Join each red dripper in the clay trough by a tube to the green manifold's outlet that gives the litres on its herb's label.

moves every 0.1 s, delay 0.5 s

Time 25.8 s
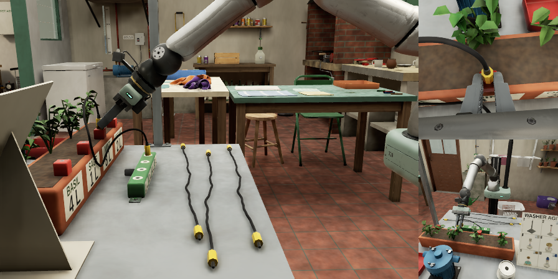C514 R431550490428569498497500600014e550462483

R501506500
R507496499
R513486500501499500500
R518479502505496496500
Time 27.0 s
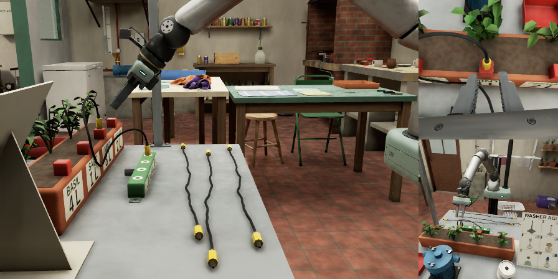C514 R441537492435576499484488598027e558450479

R521515521517484484500
R519515521517484485500
R519515521517484485500
R517517520517485485500
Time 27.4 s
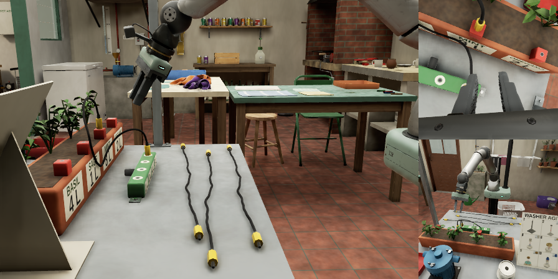C514 R452537500454589506457471585027e559447476

R516518520517485485500
R516519520517484485500
R515518521517484485500
R515519521517485485500e487516482
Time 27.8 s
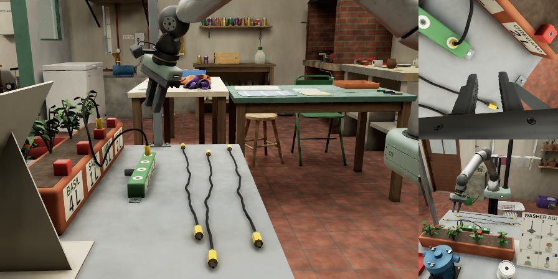C514 R462543509473594522430465563027e556450473

R513520520517485485500e487517481
R513520519518484485500
R512520519517485486500
R510519516512489489500
